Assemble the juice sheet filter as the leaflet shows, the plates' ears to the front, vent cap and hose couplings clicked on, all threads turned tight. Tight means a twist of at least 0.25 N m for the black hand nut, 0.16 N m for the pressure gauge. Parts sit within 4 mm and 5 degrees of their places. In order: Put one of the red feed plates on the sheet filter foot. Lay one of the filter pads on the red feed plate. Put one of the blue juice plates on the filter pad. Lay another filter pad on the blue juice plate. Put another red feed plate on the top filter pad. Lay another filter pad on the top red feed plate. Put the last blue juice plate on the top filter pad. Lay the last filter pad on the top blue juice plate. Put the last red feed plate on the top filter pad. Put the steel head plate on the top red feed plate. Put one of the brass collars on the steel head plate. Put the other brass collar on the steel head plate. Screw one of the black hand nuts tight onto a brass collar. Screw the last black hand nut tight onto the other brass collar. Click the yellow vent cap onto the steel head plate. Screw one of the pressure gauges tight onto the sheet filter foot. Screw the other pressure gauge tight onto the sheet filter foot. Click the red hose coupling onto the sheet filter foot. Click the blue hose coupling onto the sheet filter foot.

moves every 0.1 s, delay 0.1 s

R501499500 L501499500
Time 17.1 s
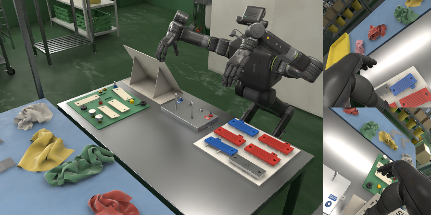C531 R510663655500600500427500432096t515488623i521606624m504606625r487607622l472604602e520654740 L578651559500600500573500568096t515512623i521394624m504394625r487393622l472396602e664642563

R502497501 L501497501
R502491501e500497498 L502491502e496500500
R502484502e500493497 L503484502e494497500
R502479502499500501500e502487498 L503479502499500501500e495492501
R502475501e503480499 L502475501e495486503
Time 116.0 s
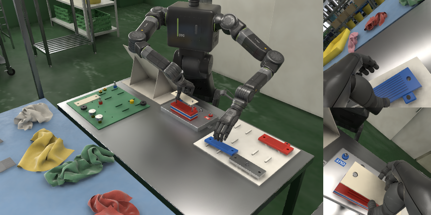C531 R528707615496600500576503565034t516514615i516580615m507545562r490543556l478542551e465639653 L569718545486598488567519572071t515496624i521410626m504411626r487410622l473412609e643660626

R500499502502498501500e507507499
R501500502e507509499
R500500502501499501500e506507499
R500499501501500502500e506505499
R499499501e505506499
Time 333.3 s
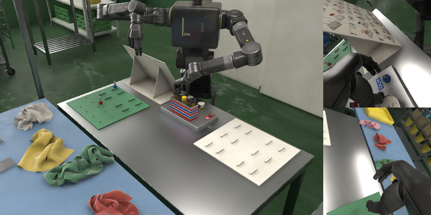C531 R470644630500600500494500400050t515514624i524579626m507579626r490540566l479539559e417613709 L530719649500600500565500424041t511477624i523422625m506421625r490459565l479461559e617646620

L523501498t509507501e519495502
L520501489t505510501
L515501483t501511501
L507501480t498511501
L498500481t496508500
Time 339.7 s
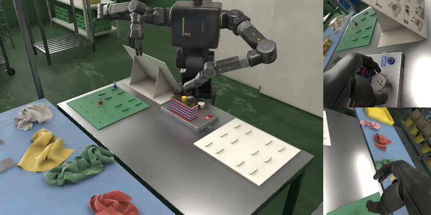C531 R471644630500600500494500400050t515514624i524579626m507579626r490540566l479539559e417613709 L539720638500600500597500478042t515482625i523426625m506425625r490459566l479461559e635646625

Lt500489500i500512500m500512500
L502500501t501489498i499505499m500504499l500500499
Lt503472491i498512496m499510495r500500497l501499498
Lt505458482i497519493m499517491l501500497
Lt505459483i498521493m499519492r500500497l501499497
L501499501500505500500t506458482i498525492m500522491r500500497
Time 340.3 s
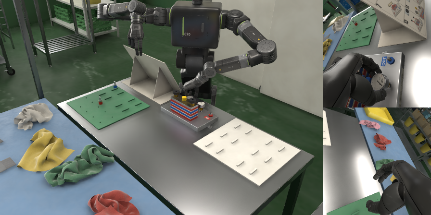C531 R471644630500600500494500400050t515514624i524579626m507579626r490540566l479539559e417613709 L539720638500600500597500478033t514477624i523428625m506429625r490459563l479461557e635646625

L501499500500518499500l500500498
L501500501500530499500r500500497l500500498
L501499502500538500500l500500498
L502499502501544500500t503458482r499500497l500499498
L503499502501542500500
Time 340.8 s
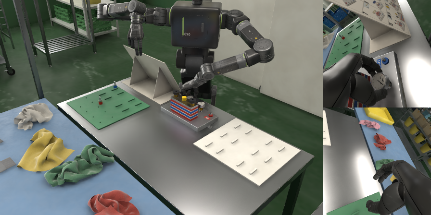C531 R470644630500600500494500400050t515514624i524579626m507579626r490540566l479539559e417613709 L538720638500600499579499439033t519477624i525429625m507430625r491459559l479460554e626645622

L502499501500500500500
Lt497458482i496525492m499519492r500499498l500499498
hold
hold
L500499500t502459482m500521491r500498499
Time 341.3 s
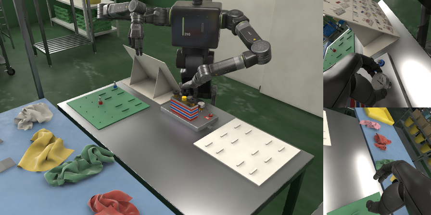C531 R471643630500600500494500400050t515514624i524579626m507579626r490540566l479539559e417613709 L539720638500600500574500433032t516477624i525429625m505430625r490459556l478459551e627645622

hold
L500499500500504500500
L501499500500509501500
L501499500500512500500
L501499500499514500500t499459482e489499497
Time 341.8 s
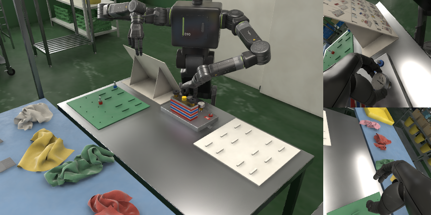C531 R471644630500600500494500400050t515514624i524579626m507579626r490540566l479539559e417613709 L538720638500600500569500428032t518477624i524429626m505430625r490457556l478459551e625646622

L501499501499512500500
L501499501500495500500
Lt494459482m502518492
L502499500
hold
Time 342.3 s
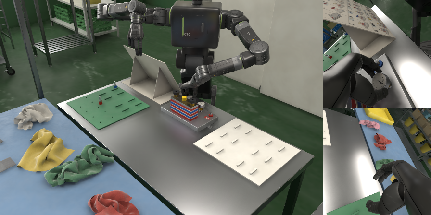C531 R471644630500600500494500400050t515514624i524579626m507579626r490540566l479539559e417613709 L538720638500600500568500427032t519477624i525429626m506430625r490457556l478459551e625646621

Lt495459482
R495503496500498500500t500505500i500495500m500495500 Lt496478494i498513497m500510497
R484509487500494500500 Lt500499500i499500500m499500500
R472517480500487500500t500505500i500494500m500494500 Lt500501500i500499500m500499500
R463524479500481500500t500504500i500495500m500495500 Lt500501500i500499500m500499500
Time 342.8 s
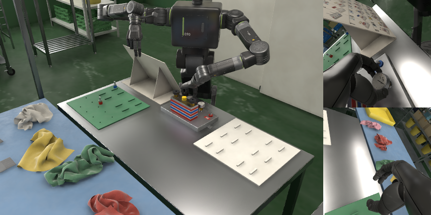C531 R466646627500600501500501400041t515518624i524575626m507575626r490540566l479539559e416616711 L538720638500600499568500427035t520478625i525427626m505429625r490457556l478459551e625646621

R458528484499477500500t500504500 Lt499501500i500499500m501498500
R456530490499475500500t500507499i500496499m500496499 Lt500502500i500498500m500498500
R458531497499475501500t500501500i500499500m500499500 Lt498509499i500493499m501492499r500502504l500501503
R459532503499475501500i500501500m500501500 Lt497507500i499493500m500491500
R459534508499475501500t500498500 Lt497504500i499497500m500495500r500502507l501502506
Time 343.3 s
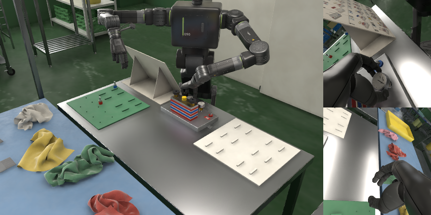C531 R444662621500600501541501409031t515524624i524570625m507570625r490540566l479539559e415623717 L538720638500600499567499426047t519484624i525421625m506423625r490458558l478459552e625646621

R460534513499475500500m500501500 Lt497500500i499501500m500500501l501501504
R463535518499475500500 L501490501m500502500r500501504l500500502
R465535523499475501500 L501473501500498500500t499499500r500500502l500500502
R468535527500475501500e500505499 L501457500500490500500r500500502
R471534530500475501500 L502449500500477500500r500500502l501501502
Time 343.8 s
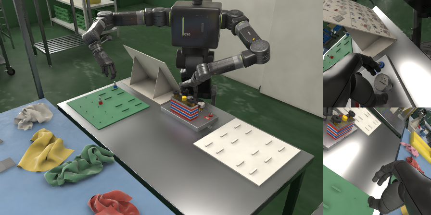C531 R424681629500600500576500435034t515523624i524571625m507571625r490540566l479539559e415627718 L538713638500600499569499428050t515486624i524421625m506421625r490460564l478461558e627641621

R473533531500475501500 L509451496500467500500
R475534534500475501500 L520455488500464501500l500500501
R476536534500474500500 L528459481501463501500e544467518
R478537533500475500500e502511488 L531462479501463500500e543472522
R480539529500476501500 L532462479501463500500e540477525
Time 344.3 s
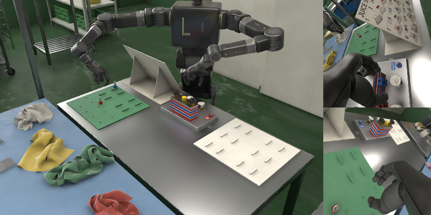C531 R409702647501600500598499478034t515523624i524571625m507571625r490540566l479539559e416633715 L548688631500600500599500484049t515485624i524421625m506421625r490460566l478461559e648624628

R483537523500478501500 L532462479500463500500
R489536517500482501500 L532464478500463500500
R494529510500489501500 L532463478500463500500
R498520505500495501500 L533463478501463500500
R500508502 L533464478501464500500
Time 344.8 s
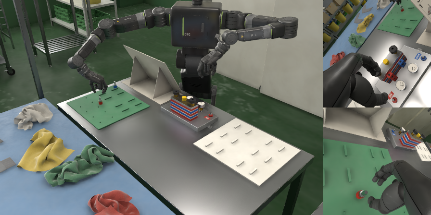C531 R404717655500600500600500504034t515523624i524571625m507571625r490540566l479539559e418639707 L562671620499600499591501542049t515485624i524421625m506421625r490460566l478461559e664617642

L532464478500464499500e512485515
L532464478500464499500e508483512
R500499500500500500500 L532463478500467499500
L531465478501473499500
L528469481501482499500
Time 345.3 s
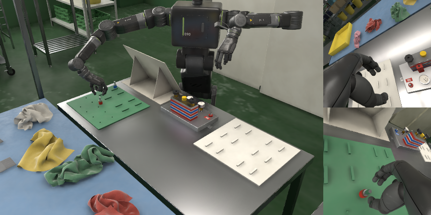C531 R403719655500600500600500504034t515523624i524571625m507571625r490540566l479539559e418639707 L580651608500600500546501589049t515485624i524421625m506421625r490460566l478461559e669611649

L524475484
L517483489500498500500
L508491495
L502497499
hold
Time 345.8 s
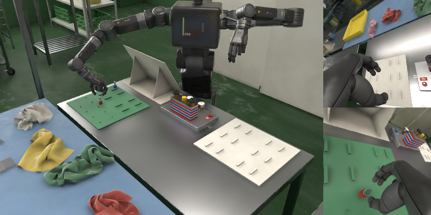C531 R403719655500600500600500504034t515523624i524571625m507571625r490540566l479539559e418639707 L587643603499600500539500592049t515485624i524421625m506421625r490460566l478461559e671610651

hold
hold
hold
R502498500
L501500501
R501498500
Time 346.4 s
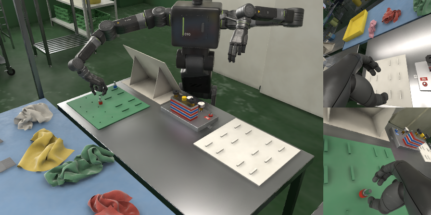C531 R404719655500600500600500504034t515523624i524571625m507571625r490540566l479539559e418639707 L587644603500600500540500592049t515485624i524421625m506421625r490460566l478461559e671610651

L501500500
hold
hold
R501510500
R501521500
R501526500
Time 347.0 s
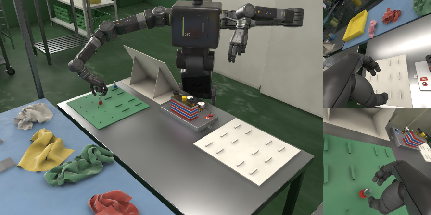C531 R403724655500600500600500504034t515523624i524571625m507571625r490540566l479539559e419642705 L587644603500600500540500592049t515485624i524421625m506421625r490460566l478461559e671610651

R501524500
R501520500
R501514500
R501507500
hold
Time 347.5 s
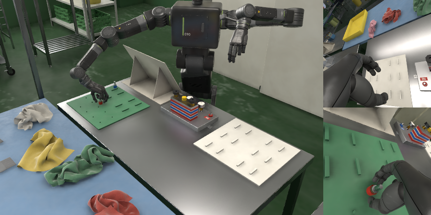C531 R404732655500600500600500504034t515523624i524571625m507571625r490540566l479539559e422648700 L587644603500600500540500592049t515485624i524421625m506421625r490460566l478461559e671610651

hold
Rt500502500i500497500m500497500
Rt500507500i500491500m500491500
Rt500511500i500488500m500488500
Rt500510501i500494500m500495500
Rt500503501i500494500m500495500
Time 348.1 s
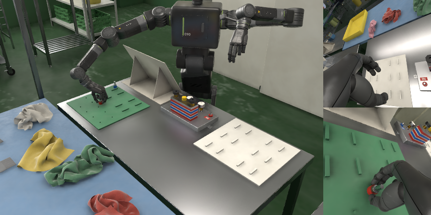C531 R404732655500600500600500504017t515530625i524562626m507562626r490540566l479539559e421648701 L587644603500600500540500592049t515485624i524421625m506421625r490460566l478461559e671610651

Rt501506498i499495498m499496498r500500499l500500499
Rt502516493i498490496m499491495r500500497l500500497
Rt502523490i498489495m499489494l501500497
Rt502523491r500500497
Ri498489496r500500497l501501498
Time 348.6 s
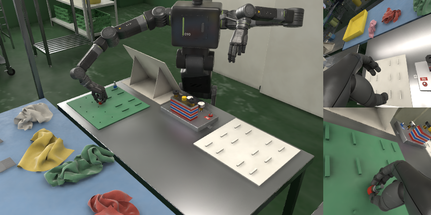C531 R404732655500600500600500504013t515532623i524560625m506560625r490540563l479539557e421648701 L587644603500600500540500592049t515485624i524421625m506421625r490460566l478461559e671610651

R501497501l501501498
R501492501r500500497l500500498
R500485500l500500498
R500477500i498488496r500501497l500500498
R501472501e492482510
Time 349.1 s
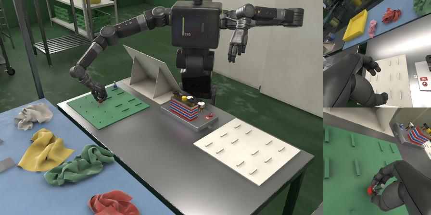C531 R403727655500600500600500504013t515532623i524560625m506560625r491541559l479540553e420645703 L587644603500600500540500592049t515485624i524421625m506421625r490460566l478461559e671610651

R501473501t503521492l500501498
R501478501r499501498
R501487500
hold
R501498500r500501499l500501499
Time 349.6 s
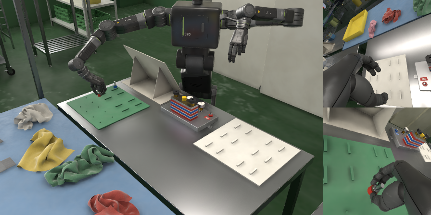C531 R404718655500600500600500504013t514532623i525560625m506560625r490542556l478541551e418639707 L587644603500600500540500592049t515485624i524421625m506421625r490460566l478461559e671610651

hold
hold
R512487497
R524476494
R537470490500502500500
R546472488500504500500
